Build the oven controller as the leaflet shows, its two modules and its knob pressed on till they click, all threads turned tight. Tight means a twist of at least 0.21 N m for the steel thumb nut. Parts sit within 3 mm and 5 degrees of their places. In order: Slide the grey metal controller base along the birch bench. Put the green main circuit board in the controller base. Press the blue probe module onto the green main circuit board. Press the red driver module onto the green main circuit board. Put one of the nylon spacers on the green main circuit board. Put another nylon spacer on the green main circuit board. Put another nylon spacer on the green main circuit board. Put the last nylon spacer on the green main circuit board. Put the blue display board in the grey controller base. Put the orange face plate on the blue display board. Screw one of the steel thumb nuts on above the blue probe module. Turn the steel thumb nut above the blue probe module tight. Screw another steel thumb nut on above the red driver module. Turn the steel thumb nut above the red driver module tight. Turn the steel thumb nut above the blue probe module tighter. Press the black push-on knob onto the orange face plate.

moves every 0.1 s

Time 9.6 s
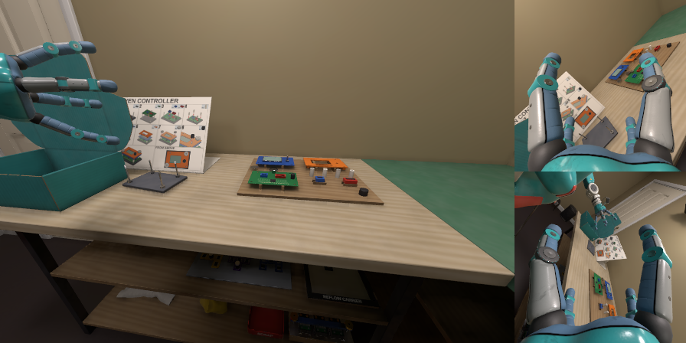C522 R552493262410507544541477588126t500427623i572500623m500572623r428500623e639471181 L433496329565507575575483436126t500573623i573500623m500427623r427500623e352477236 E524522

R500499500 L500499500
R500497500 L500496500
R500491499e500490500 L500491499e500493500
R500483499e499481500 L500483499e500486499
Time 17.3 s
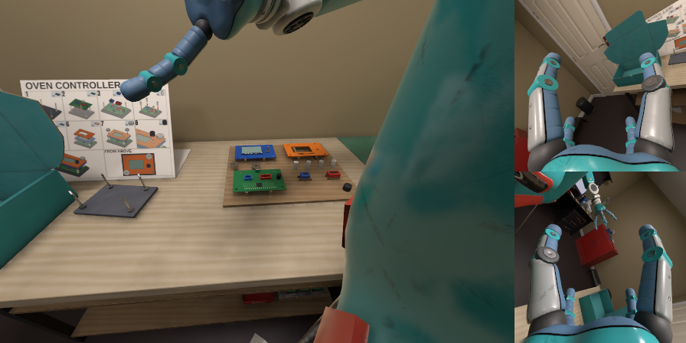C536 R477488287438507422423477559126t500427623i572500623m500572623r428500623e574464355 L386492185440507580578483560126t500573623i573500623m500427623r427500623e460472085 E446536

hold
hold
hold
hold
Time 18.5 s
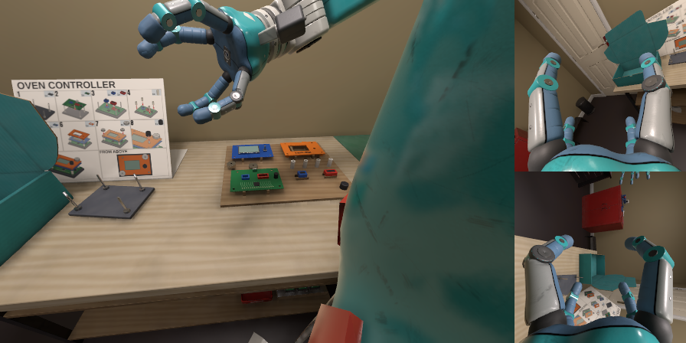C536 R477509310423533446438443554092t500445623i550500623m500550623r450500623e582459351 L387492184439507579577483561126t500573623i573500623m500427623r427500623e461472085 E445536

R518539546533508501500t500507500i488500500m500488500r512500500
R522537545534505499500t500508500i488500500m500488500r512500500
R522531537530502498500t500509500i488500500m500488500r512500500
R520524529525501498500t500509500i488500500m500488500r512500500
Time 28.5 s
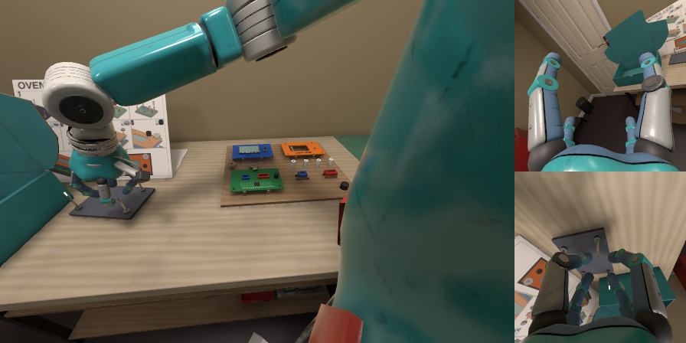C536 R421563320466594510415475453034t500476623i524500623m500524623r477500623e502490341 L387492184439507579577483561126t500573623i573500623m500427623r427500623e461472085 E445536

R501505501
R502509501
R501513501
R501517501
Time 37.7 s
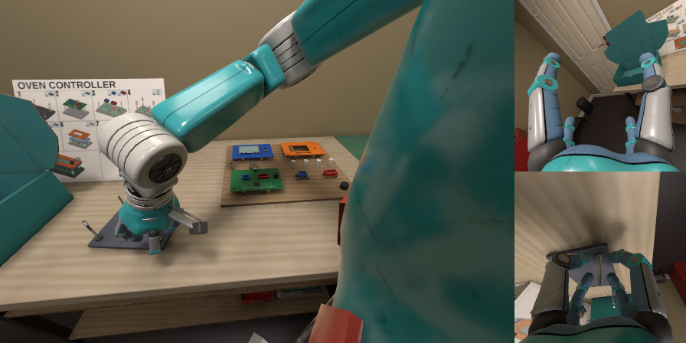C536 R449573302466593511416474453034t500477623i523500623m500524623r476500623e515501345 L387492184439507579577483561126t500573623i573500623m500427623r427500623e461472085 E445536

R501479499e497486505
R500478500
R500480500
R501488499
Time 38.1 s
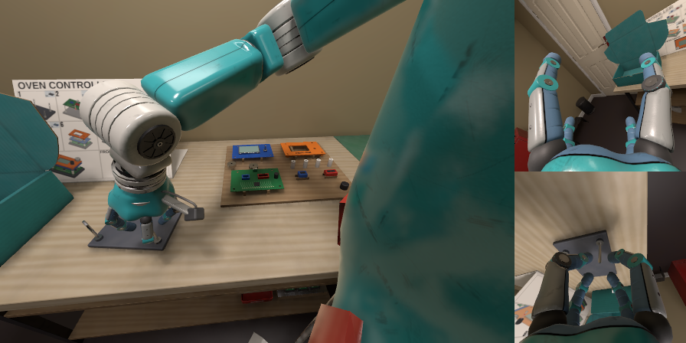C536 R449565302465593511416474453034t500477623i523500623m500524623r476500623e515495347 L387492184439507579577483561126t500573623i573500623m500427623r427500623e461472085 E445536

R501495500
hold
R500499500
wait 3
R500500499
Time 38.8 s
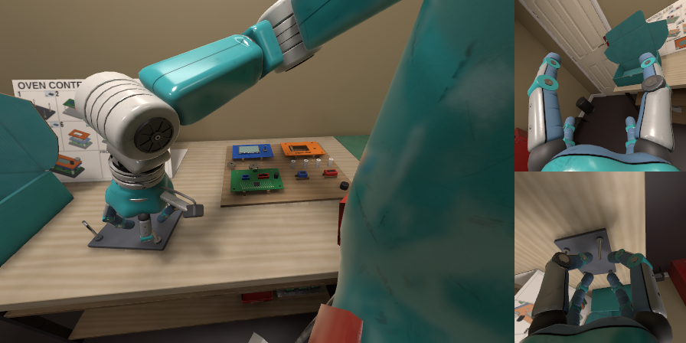C536 R449564302466593511416474453034t500477623i523500623m500524623r476500623e515495347 L387492184439507579577483561126t500573623i573500623m500427623r427500623e461472085 E445536

hold
hold
hold
Rt500495501i505500501m500504501r496500501
Rt500474504i526500504m500526504r474500504
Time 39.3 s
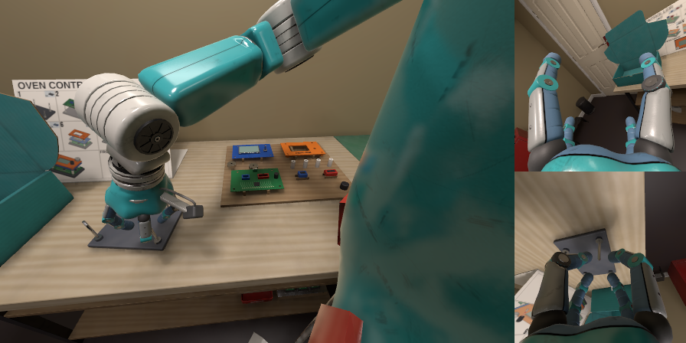C536 R449564301466593511416474453036t500476623i524500624m500524623r476500623e514495347 L387492184439507579577483561126t500573623i573500623m500427623r427500623e461472085 E445536

Rt500444496i557500496m500556496r444500496
Rt500432481i567500482m500567482r433500482
Rt500446473i557500471m500557471r443500471
Rt500472477
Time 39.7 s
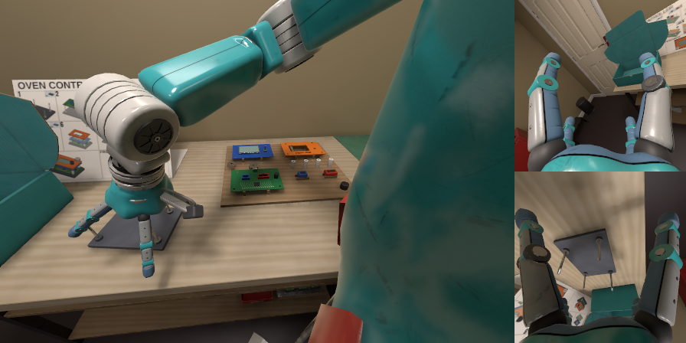C536 R449564301466593511416474453126t500401606i596500609m500597608r403500608e514495347 L387492184439507579577483561126t500573623i573500623m500427623r427500623e461472085 E445536

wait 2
Rt500496495
Rt500495495
hold
R501498500t500500501i495500505m500497503r503500503
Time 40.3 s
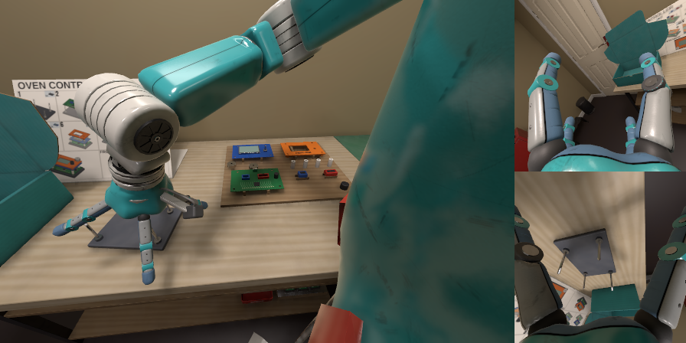C536 R449564301466593511416474453126t500397601i604500600m500603601r397500601e514495347 L387492184439507579577483561126t500573623i573500623m500427623r427500623e461472085 E445536

R503492502499502500500t500505504m500491508r509500508
R506485506498504500500t500510508i494500506m500492507r508500507
R514480513497508501500t500504504i501500500m500501499r499500499
R523480521496511502500t500508508i487500510m500489508r511500508
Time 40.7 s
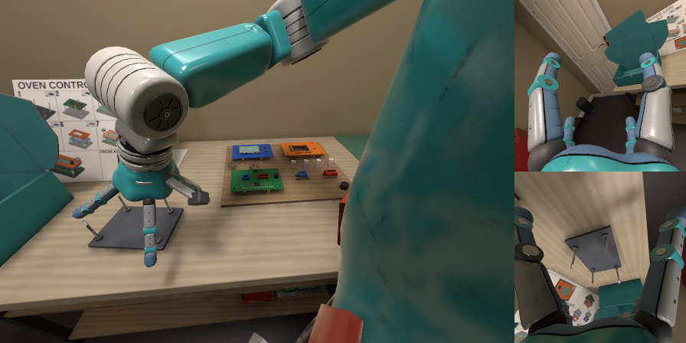C536 R454558306466593511412472461126t500404608i596500608m500594610r406500611e519492350 L387492184439507579577483561126t500573623i573500623m500427623r427500623e461472085 E445536

R531483529495516503500t500502501i503500497m500504496r496500496
R535487534493520502500t500500498i501500499m500501498r498500498
R536492535492523499500i503500497m500506494r494500494
R537495536492525497500t500500499i500500499m500504496r496500496e544483509
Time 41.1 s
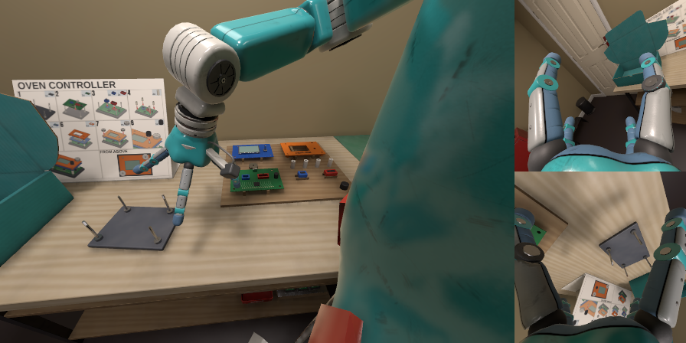C536 R468554320468594512405469493126t500405608i595500610m500591613r409500613e538487357 L387492184439507579577483561126t500573623i573500623m500427623r427500623e461472085 E445536

R537498537492526495500i499500500r497500496e541482506
R537501537491527494500t500512508i484500510m500496503r505500503e538481503
R536505536491526492500t500501500i500500499m500511489r489500489
R535508536492525491500t500498498i503500498m500505495r495500495
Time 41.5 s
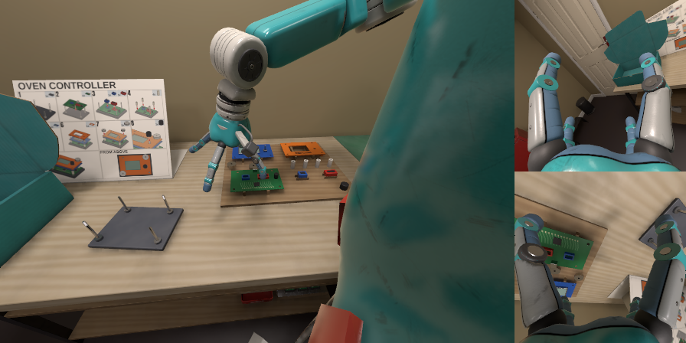C536 R485555336483598509408480534126t500410611i589500613m500592612r409500613e555479359 L387492184439507579577483561126t500573623i573500623m500427623r427500623e461472085 E445536

R534513535492524490500i507500495m500505495r494500494
R532518533492521490500m500501498
R525523525493516492500m500502497r498500497
R517525517495512494500m500503497
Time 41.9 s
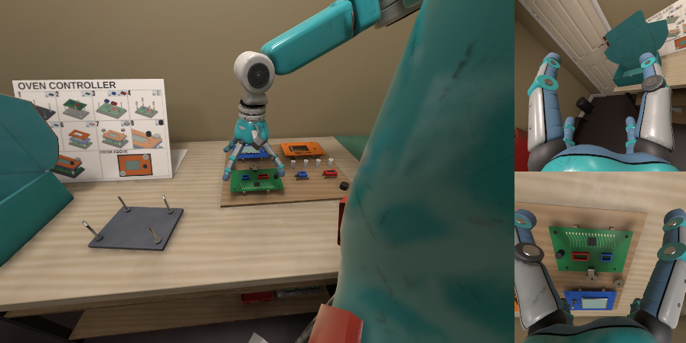C536 R497564348497600501420497560126t500407608i594500610m500591613r409500613e562477358 L387492184439507579577483561126t500573623i573500623m500427623r427500623e461472085 E445536

R509521509498507496500m500503496r497500496
R503514503499503498500m500503496r497500496
R501507500m500503496r497500496
Rm500503496r497500496
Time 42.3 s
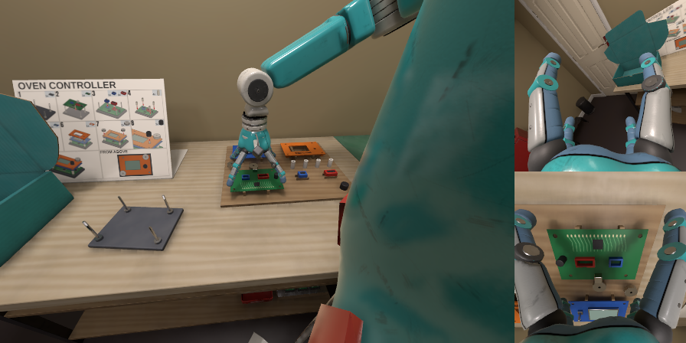C536 R499570350500600500423500564126t500407608i594500610m500591613r409500613e562481357 L387492184439507579577483561126t500573623i573500623m500427623r427500623e461472085 E445536

Rm500503496r497500496
Rm500503496r497500496
Rm500503496r496500496
Rm500503496r496500496
Rm500503496
Rm500503496
Rm500503496
Rm500503496r497500496
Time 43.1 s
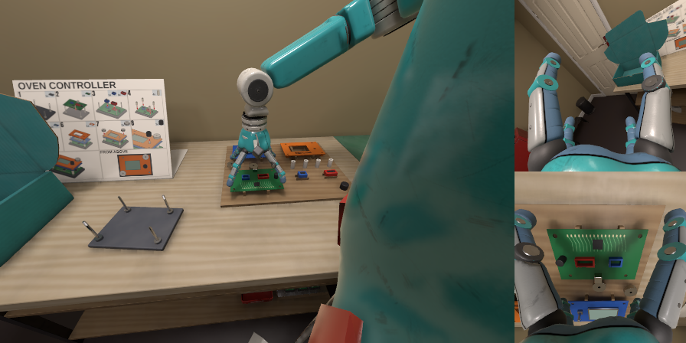C536 R499570350500600500423500564126t500407608i594500610m500591613r409500613e562481357 L387492184439507579577483561126t500573623i573500623m500427623r427500623e461472085 E445536

Rm500504496r497500496
Rm500504496r497500496
Rr496500496
Rr496500496
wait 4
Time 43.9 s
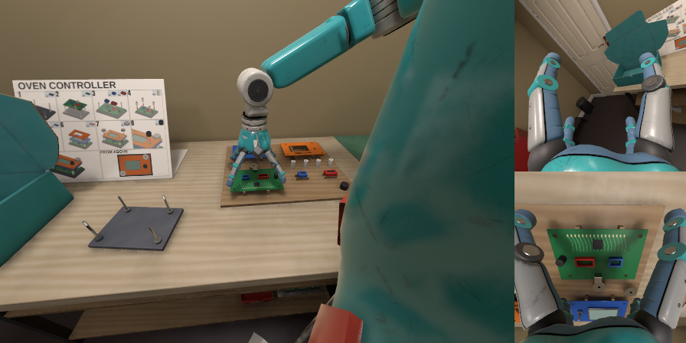C536 R499570350500600500423500564126t500407608i594500610m500591613r409500613e562481357 L387492184439507579577483561126t500573623i573500623m500427623r427500623e461472085 E445536

hold
Rm500503496r497500496
Rm500503496r497500496
Rm500503496r497500496
Rm500503496r496500496
Rm500504496r496500496
Rm500504496
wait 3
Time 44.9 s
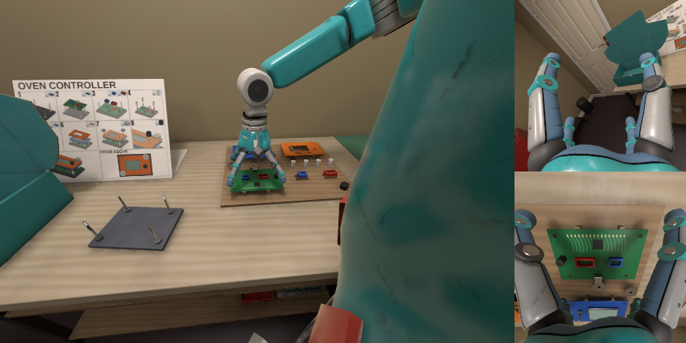C536 R499570350500600500423500564126t500407608i594500610m500591613r409500613e562481357 L387492184439507579577483561126t500573623i573500623m500427623r427500623e461472085 E445536

Rr497500496
Rr497500496
Rr497500496
Rr496500496
Rr496500496
Rm500503496
Rm500503496
Rm500503496
Rm500503496
Rm500504496r497500496
Rm500504496r497500496
Rr497500496
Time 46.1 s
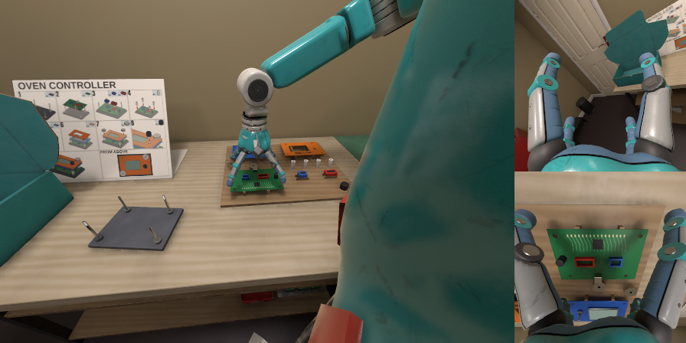C536 R499570350500600500423500564126t500407608i594500610m500591613r409500613e562481357 L387492184439507579577483561126t500573623i573500623m500427623r427500623e461472085 E445536

Rr496500496
Rr496500496
hold
hold
hold
Rm500503496
Rm500503496
Rm500503496r497500496
Rm500503496r497500496
Rm500504496r497500496
Rm500504496r496500496
Rr496500496
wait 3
Rr497500496
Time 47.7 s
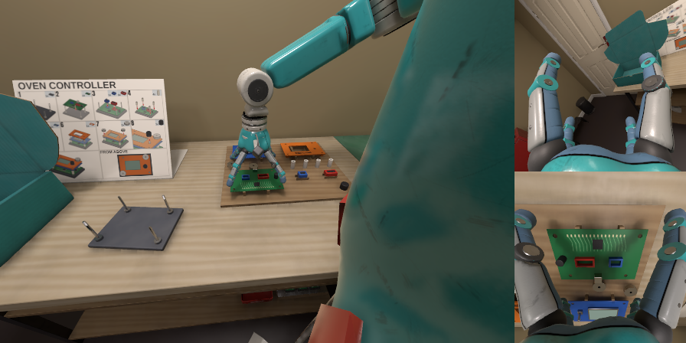C536 R499570350500600500423500564126t500407608i594500610m500591613r409500613e562481357 L387492184439507579577483561126t500573623i573500623m500427623r427500623e461472085 E445536

Rr497500496
Rr497500496
Rr496500496
Rr496500496
Rm500503496
Rm500503496
Rm500503496
Rm500503496
Rm500504496
Rm500504496
Rr497500496
Rr497500496
Rr497500496
Rr497500496
Rr496500496
Rr496500496
Rm500503496
Rm500503496
Rm500503496
Rm500503496
Rm500504496
Rm500504496
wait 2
Rr497500496
Rr497500496
Rr497500496
Rr497500496
Rr496500496
Rr496500496
Rm500503496
Rm500503496
Rm500503496
Rm500503496
Rm500504496
Rm500504496
Rr497500496
Rr497500496
Rr497500496
Rr497500496
Rr496500496
Rr496500496
hold
Rm500503496
Rm500503496
Rm500503496
Rm500503496
Rm500504496
Rm500504496
R501500500
R502502500501499500500r497500496
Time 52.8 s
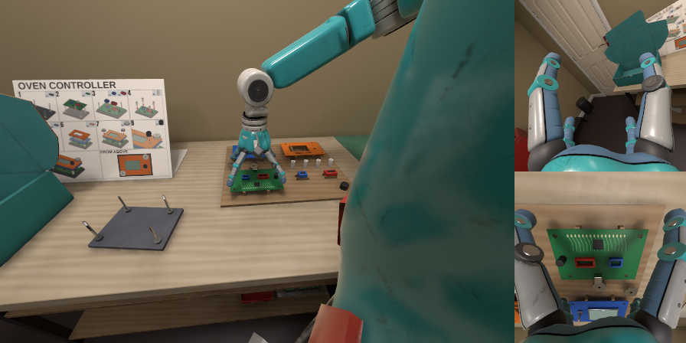C536 R499570350500600500423500564126t500407608i594500610m500591613r409500613e562481357 L387492184439507579577483561126t500573623i573500623m500427623r427500623e461472085 E445536

R502506500r497500496
R502509500r497500496
R501512500r497500496
R501515500r496500496
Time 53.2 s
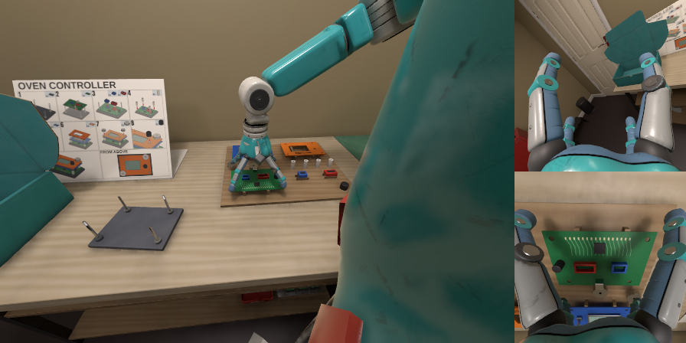C536 R500575350500600501422500563126t500407608i594500610m500591613r409500613e561483357 L387492184439507579577483561126t500573623i573500623m500427623r427500623e461472085 E445536

R501514499r496500496
R500511500m500503496
R500506500m500503496
Rm500503496
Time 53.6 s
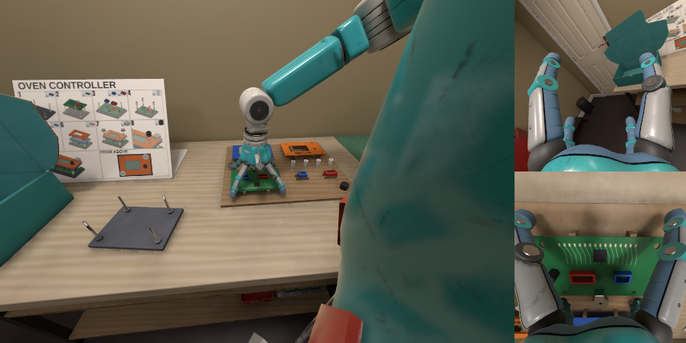C536 R500579350500600501422500563126t500407608i594500610m500591613r409500613e560486357 L387492184439507579577483561126t500573623i573500623m500427623r427500623e461472085 E445536

Rm500503496
Rm500504496
Rm500504496
Rr497500496
R500498500r497500496
Rr497500496
Rr497500496
Rr496500496
Rr496500496
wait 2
Rm500503496
Rm500503496
Rm500503496
Rt500504504i495500503m500510490r490500490
Rt500511509i488500508m500503496r497500496
Rt500511509i488500508r498500498
